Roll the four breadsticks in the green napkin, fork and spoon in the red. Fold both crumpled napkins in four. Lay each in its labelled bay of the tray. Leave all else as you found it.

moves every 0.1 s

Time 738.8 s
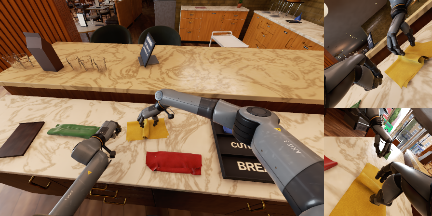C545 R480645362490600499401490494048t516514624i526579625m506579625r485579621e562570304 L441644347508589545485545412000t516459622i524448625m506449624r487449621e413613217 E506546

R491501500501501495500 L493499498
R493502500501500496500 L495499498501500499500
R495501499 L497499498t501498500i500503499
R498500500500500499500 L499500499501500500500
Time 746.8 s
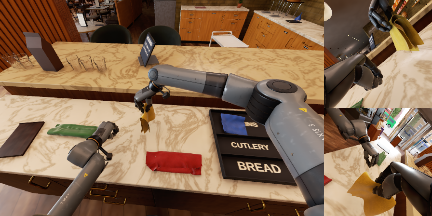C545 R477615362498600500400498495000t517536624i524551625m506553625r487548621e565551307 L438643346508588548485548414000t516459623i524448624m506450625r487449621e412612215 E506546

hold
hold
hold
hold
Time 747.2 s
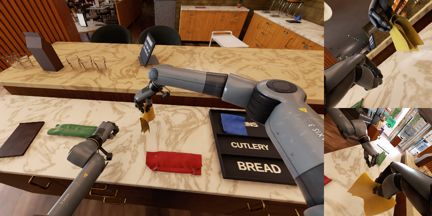C545 R477615362498600500400498495000t517536624i524551625m506553625r487548621e565551307 L438643346508588548485548414000t516459623i524448624m506450625r487449621e412612215 E506546

hold
hold
L496497500499500500500i500502500m500500499
L490495501497499500500t500508502i501492502m500491502r499490502
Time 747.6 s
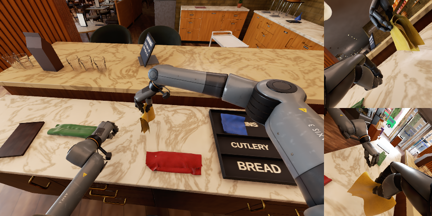C545 R477615362498600500400498495000t517536624i524551625m506553625r487548621e565551307 L437642346508588547485547413000t516459623i524448625m506449624r487448621e411611215 E506546

R500499500 L483493502496499501500t500526502i502474502m500472503r498473503
L478490503495499501500t501536501i503464501m500463501r497464500
L476488504494498501500t500531499i503473499m500472499
L475489504493497501500i502482498m500486498
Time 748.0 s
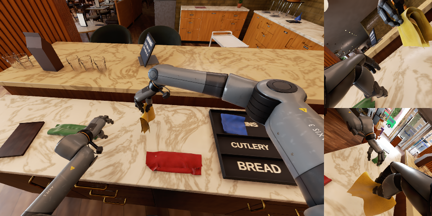C545 R477615362498600500400498495000t517536624i524551625m506553625r487548621e565551307 L427639347506592539487540409064t517494624i527414626m506413626r484413622e402606219 E506546

L474490503493498501500t500508499i501492498m500492498r499493499
L474490503494498501500
L474492503494498501500
L475494503494499501500
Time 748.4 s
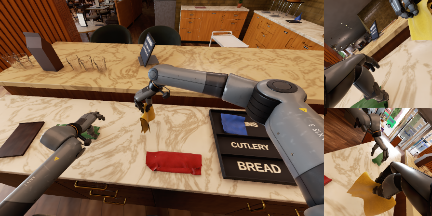C545 R477615362498600500400498495000t517536624i524551625m506553625r487548621e565551307 L416635348504595530489531405075t517499624i528408625m506407624r483408621e392598222 E506546

L475495503494499501500r500499500
L475496503495499501500
L476498503495499501500
L477499503495499501500
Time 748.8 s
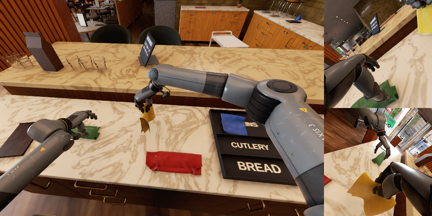C545 R477615362498600500400498495000t517536624i524551625m506553625r487548621e565551307 L405634348502597523490523403075t517499624i528408625m506407624r483407621e385590226 E506546

L477499503495499501500
L477499503495499501500
L477500503495499501500
L477500503496499501500e491482508
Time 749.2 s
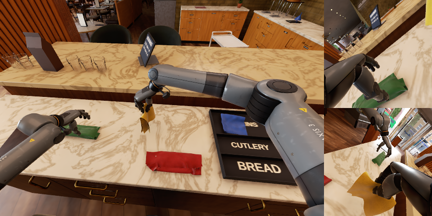C545 R477615362498600500400498495000t517536624i524551625m506553625r487548621e565551307 L395634349501599515491515402075t517499624i528408625m506407624r483407621e381583229 E506546

L477501502496499500500e492483508
L477501502496499500500
L478502503496499501500
L479502503496500501500
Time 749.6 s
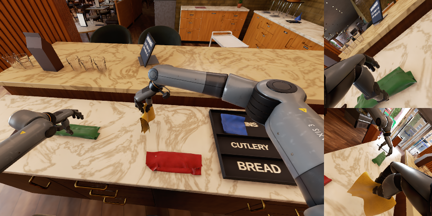C545 R477615362498600500400498495000t517536624i524551625m506553625r487548621e565551307 L385636350501600509492509401075t517499624i528408625m506407624r483407621e378577233 E506546

L479503502496500501500
L479503503496499501500
L481504502496499500500
L483504502497500500500
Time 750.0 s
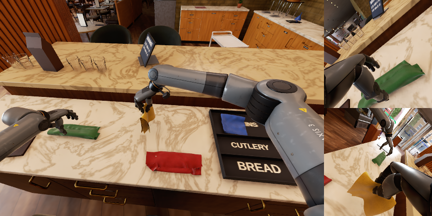C545 R477615362498600500400498495000t517536624i524551625m506553625r487548621e565551307 L377637351500600504493504400075t517499624i528408625m506407624r483407621e376573237 E506546

L487504501
L491502501499500500500
L495501500
hold
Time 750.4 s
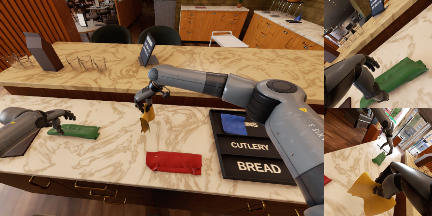C545 R477615362498600500400498495000t517536624i524551625m506553625r487548621e565551307 L373638351500600502493502400075t517499624i528408625m506407624r483407621e376573239 E506546

hold
hold
L500502500t500496500i500505500m500505500r500504500
L500506500
L501510499t500496500m500505500r500504500
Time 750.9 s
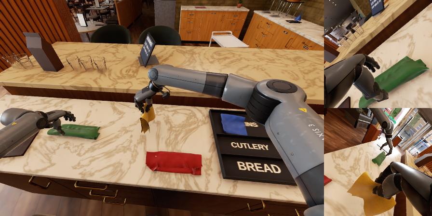C545 R477615362498600500400498495000t517536624i524551625m506553625r487548621e565551307 L373639351500600502493502400069t517497624i527412625m506411624r484410621e376573239 E506546

L501512499i500502500m500501500r500503500
L501514499t500491500i500505500m500502500
L500513500t500499500i500501500m500501500
L500513499i500499500
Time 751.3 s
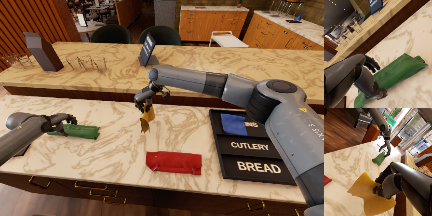C545 R477615362498600500400498495000t517536624i524551625m506553625r487548621e565551307 L373646351500600502493502400061t517492624i527415625m506413624r484413621e377576239 E506546

L500512499t500503500
L500511499
L500509499
L500508500
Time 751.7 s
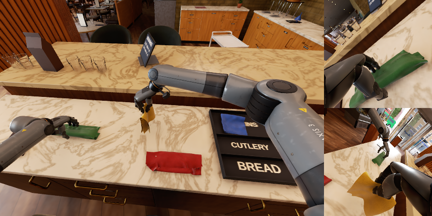C545 R477615362498600500400498495000t517536624i524551625m506553625r487548621e565551307 L373650351500600502493502400064t517494624i527413625m506413624r484413621e378579240 E506546

L501508500
L501508499
L500507499
L499505500
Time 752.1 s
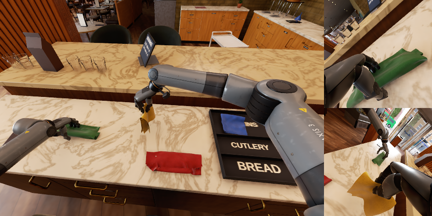C545 R477615362498600500400498495000t517536624i524551625m506553625r487548621e565551307 L373653351500600503493503400064t517494624i527412624m506413624r484413621e379580240 E506546

L500506499
L500506499
hold
L499506499i500502501
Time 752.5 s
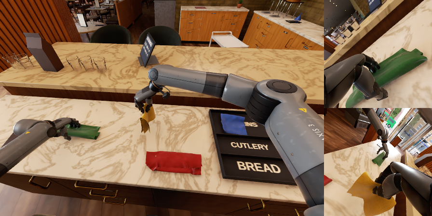C545 R477615362498600500400498495000t517536624i524551625m506553625r487548621e565551308 L373654351501600504493504400064t517494624i527412624m506413624r484413621e379581241 E506546

hold
hold
Li500502500
hold
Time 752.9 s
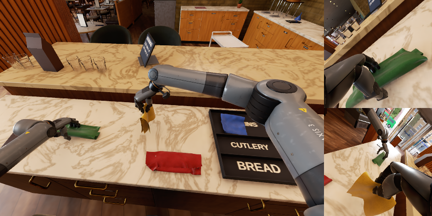C545 R476615362498600500400498495000t517536624i524551625m506553625r487548621e565551308 L373653351501600504493504400064t517494624i527413625m506413624r484413621e379581241 E506546

Li500501500
Lt500496500i499505500m500505500r500505500
hold
Lt500496500m500505500r500505500
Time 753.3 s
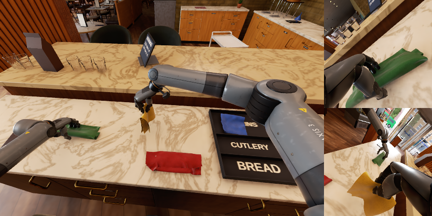C545 R476615362498600500400498495000t517536624i524551625m506553625r487548621e565551308 L373653351501600504493504400058t517491624i527413624m506418624r484417621e379581240 E506546

Lt500496500i499506500m500505500r500505500
Lt500496500m500505500r500505500
Lt500496500m500505500r500505500
Lt500496500i499506500m500505500r500505500
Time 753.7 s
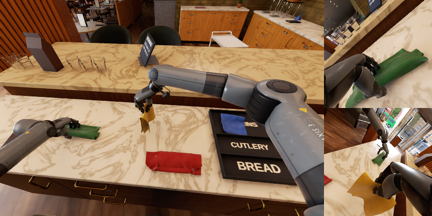C545 R476615362498600500400498495000t517536624i524551625m506553625r487548621e565551307 L373653351501600504493504400052t517487624i527414624m506423624r485422621e379581240 E506546

Lt500496500m500505500r500505500
Lt500496500m500505500r500505500
Lt500496499i499506500m500505500r500506500
Lt500496499m500505500r500506500
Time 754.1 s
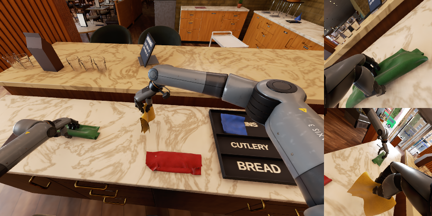C545 R477615362498600500400498495000t517536624i524551625m506553625r487548621e565551307 L373655351501600503493503400040t517481623i527419624m506430624r485430621e379581240 E506546

Lt500496500i499505500m500505500r501506500
R500500500 L500499501499500501500i500505500m500505500r501506500
Lt500497500i500505500m500505500r501506500
Lt500496500i500504500m500505500r501506500
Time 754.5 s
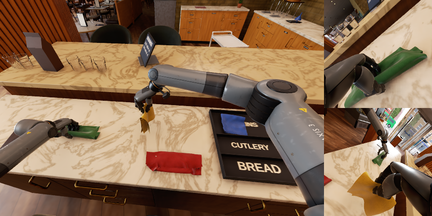C545 R477615362498600500400498495000t517536624i524551625m506553625r487548621e565551307 L373655350500600502493502400032t517479624i526424624m506435624r486436621e379581240 E506546

Lt500496500i500504500m500505500r501506500
Lt500496500i500504500m500505500r501506500
Lt500495500i500504500m500505500r501506499
Lt500494500i500504501m500506500r501507499
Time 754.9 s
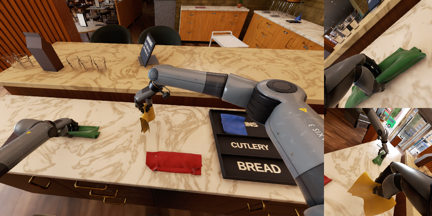C545 R477615362498600500400498495000t517536624i524551625m506553625r487548621e565551307 L373654351500600502493502400025t517476624i526430624m506439625r487443621e379581241 E506546

Lt500494500m500506500r501506499
Lt500494500i500504500m500501499r500505500
Lt500499500i499507500r500505500
Lt500499499r500505500
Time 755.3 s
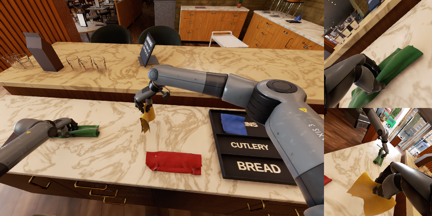C545 R477615362498600500400498495000t517536624i524551625m506553625r487548621e565551307 L373654351499600502493502400020t517474624i525436625m506441625r487448622e379581241 E506546

Li499506500r500501499
Li499507499
Li499507499
Li499507499
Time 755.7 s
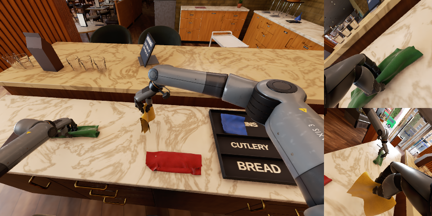C545 R477615362498600500400498495000t517536624i524551625m506553625r487548621e565551307 L373654351499600502493502400018t517476624i525442625m506441624r487449621e379581241 E506546

Li499506500
Lt500494499i500502499m500501500r500499500
Lt500489498i500505498m500502499
Lr500501500
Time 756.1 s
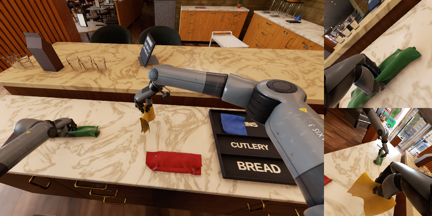C545 R477615362498600500400498495000t517536624i524551625m506553625r487548621e565551308 L373654351500600502493502400014t517473623i524443625m506442624r487448621e379581241 E506546

L500504500r500501500
Lm500501500
hold
Lt501493499i500505498m500501500
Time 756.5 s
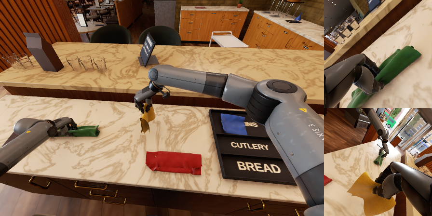C545 R477615362498600500400498495000t517536624i524551625m506553625r487548621e565551307 L373653351500600502493502400011t516471623i524443625m506443624r487448621e379581241 E506546

Lt501492499i500506498
Lt501490498m500502500r500502499
Li499507498
Lt501490498
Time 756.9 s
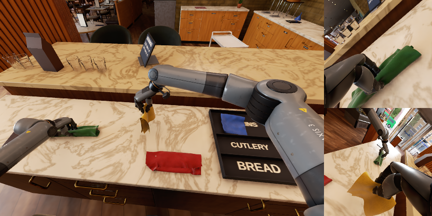C545 R477615362498600500400498495000t517536624i524551625m506553625r487548621e565551308 L373653351500600502493502400010t516470623i524443625m506443624r487448621e379581241 E506546

Li499508498m500502499
Lt501489497
Lm500503499
hold
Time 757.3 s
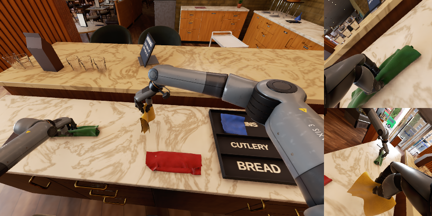C545 R477615362498600500400498495000t517536624i524551625m506553625r487548621e565551308 L373653352500600503493503400008t517469623i524444625m506444624r487448621e379581241 E506546

Lr500502499
hold
hold
Lr500501500
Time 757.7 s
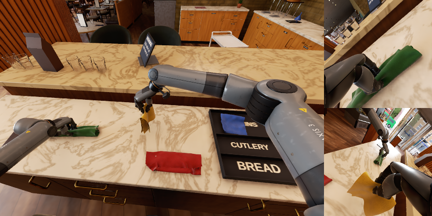C545 R477615362498600500400498495000t517536624i524551625m506553625r487548621e565551308 L373653352500600503493503400007t517468623i524445625m506445623r487448621e379581241 E506546

hold
hold
Lr500502499
hold
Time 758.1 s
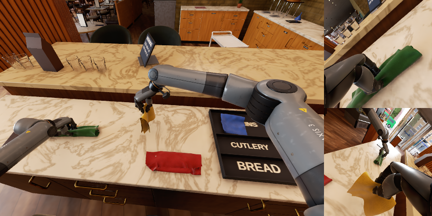C545 R476615362498600500400498495000t517536624i524551625m506553625r487548621e565551307 L373653352500600503493503400007t517468623i524445625m506445623r487448621e379581241 E506546

hold
Lt501491498
hold
Li499507498
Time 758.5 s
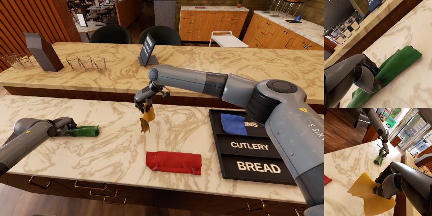C545 R476615362498600500400498495000t517536624i524551625m506553625r487548621e565551307 L373653352500600503493503400006t517468623i524445625m506445623r487448621e379581241 E506546

L499507497
L499506497
L499504497t501490498m500502500
L499503498
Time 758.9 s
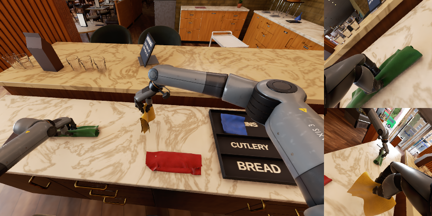C545 R477615362498600500400498495000t517536624i524551625m506553625r487548621e565551307 L373653351500600503493503400006t517468623i524445625m506445624r487448621e379581241 E506546

L499502499
L499501499500500500500t501489497i499508497
Lm500503499
L499501499r500502499
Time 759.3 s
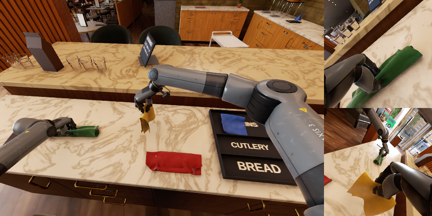C545 R477615362498600500400498495000t517536624i524551625m506553625r487548621e565551307 L373653351500600503493503400006t517468623i524445625m506446624r487447621e379580240 E506546

hold
hold
hold
L500499500
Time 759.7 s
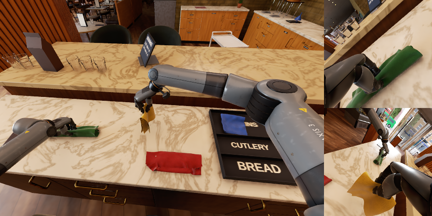C545 R477615362498600500400498495000t517536624i524551625m506553625r487548621e565551307 L373653351500600503493503400006t517468623i524445625m506446624r487447621e379580240 E506546

L500498500t502484495i499511496m500504499
L499496500t502481494i499512495m500504498r500503499
L500494500m500504498
L500492499t502482494i499511496
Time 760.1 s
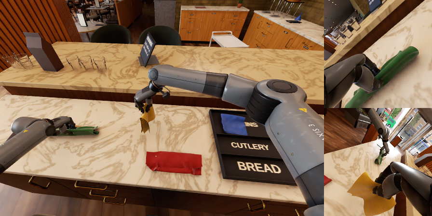C545 R477615362498600500400498495000t517536624i524551625m506553625r487548621e565551307 L373651351500600503493502400000t517465623i524448624m506448623r487448621e379580240 E506546

L500492499
L501492500r500503499
L501492500m500504499
L500492500
